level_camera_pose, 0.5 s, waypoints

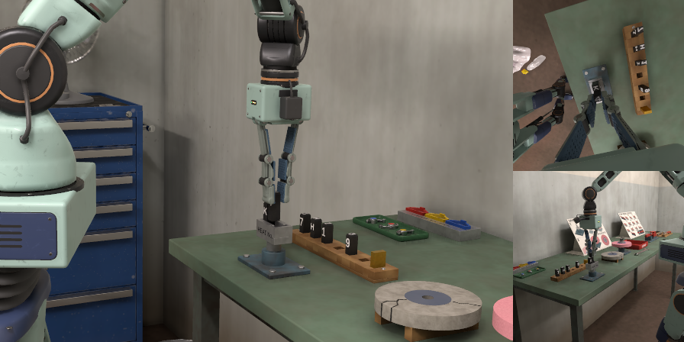R 42 300 1398, 0 100 -1, 88 0 48, 15. Base. Camera 1287, 1 19 98, 100 -3 0
R510575600500600499588500548015 B500500500

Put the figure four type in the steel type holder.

R510578600500600499588500547001
